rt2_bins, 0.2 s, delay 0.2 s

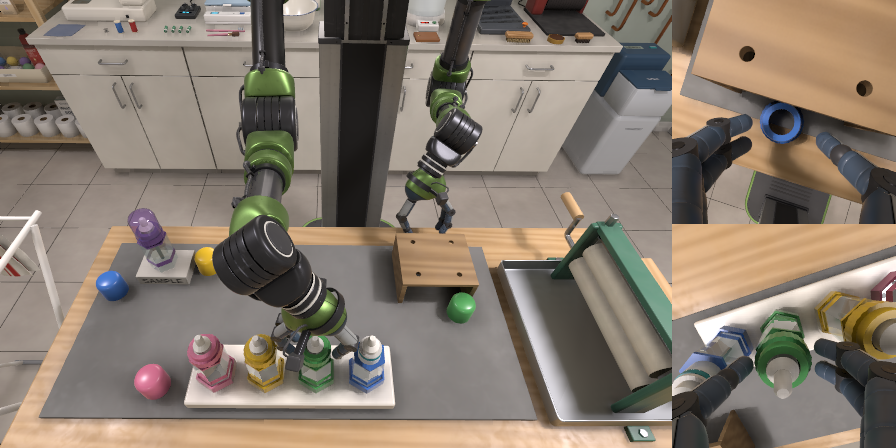R 736 -107 148, 0 -2 -100, -21 -98 2, 56, tips 0 -37 145, 12 36 146, -12 36 146. L 410 139 61, 32 13 -94, 21 -98 -6, 59, tips 0 39 145, 12 -37 146, -12 -37 147. Base. Camera 988 -83 734, -66 1 -75, 0 100 2

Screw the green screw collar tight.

0 128 128 128 128 129 139 162 128 129 128 128 128 128 128 127 128 128 128 128 128 128 128 136 128 128 128 128 128 128 128 128 128 128 128 128
